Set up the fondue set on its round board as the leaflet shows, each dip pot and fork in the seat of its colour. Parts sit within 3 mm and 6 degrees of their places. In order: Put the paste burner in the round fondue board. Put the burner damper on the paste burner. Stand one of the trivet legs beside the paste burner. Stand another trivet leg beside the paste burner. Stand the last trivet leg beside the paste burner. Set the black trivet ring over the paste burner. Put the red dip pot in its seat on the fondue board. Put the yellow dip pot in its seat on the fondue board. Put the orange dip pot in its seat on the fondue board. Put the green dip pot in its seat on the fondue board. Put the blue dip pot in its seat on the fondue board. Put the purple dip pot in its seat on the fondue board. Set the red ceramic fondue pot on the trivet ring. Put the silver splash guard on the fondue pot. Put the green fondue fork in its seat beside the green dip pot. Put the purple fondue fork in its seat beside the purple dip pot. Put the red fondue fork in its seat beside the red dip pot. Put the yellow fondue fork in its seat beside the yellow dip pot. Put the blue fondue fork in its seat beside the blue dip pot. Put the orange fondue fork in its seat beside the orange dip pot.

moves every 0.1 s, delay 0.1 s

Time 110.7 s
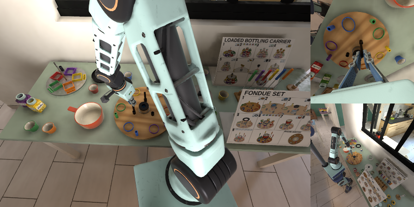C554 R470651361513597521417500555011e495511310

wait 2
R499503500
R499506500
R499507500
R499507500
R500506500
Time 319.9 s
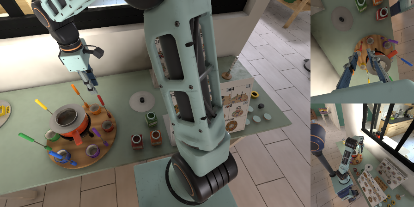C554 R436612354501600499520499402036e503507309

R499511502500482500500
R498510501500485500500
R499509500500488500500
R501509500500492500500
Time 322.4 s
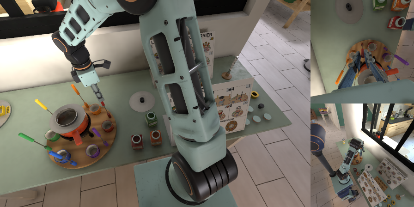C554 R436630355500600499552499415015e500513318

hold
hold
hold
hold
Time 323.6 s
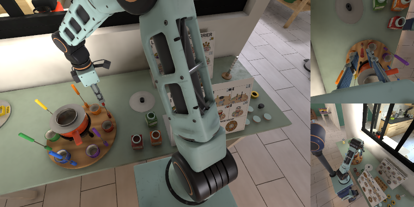C554 R436630355500600499552499415030e500513318

R500485500
R500469499500500500540
R504459496500500500540
R507458493500500500540
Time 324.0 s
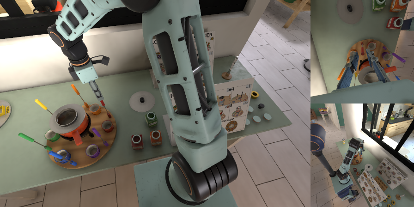C555 R436624355500600500552500415033e502511315

R509464491500500500537
R510473490
R509482492
R506489494
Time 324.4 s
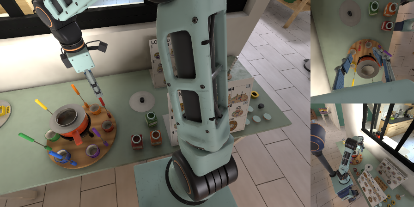C554 R440608351500600500552500415080e508504306

R503495497
hold
hold
hold
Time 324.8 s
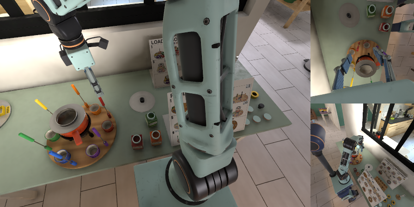C554 R442605349500600500552500415080e510503304

hold
hold
hold
hold
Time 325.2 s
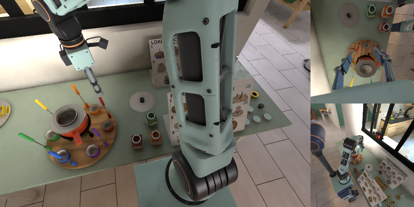C554 R442605349500600500552500415080e510503304

hold
hold
hold
hold
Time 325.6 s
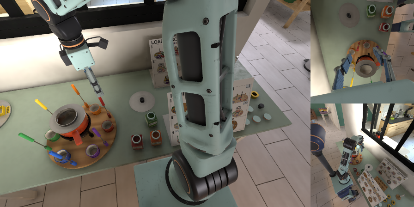C554 R442605349500600500552500415080e510503304

done
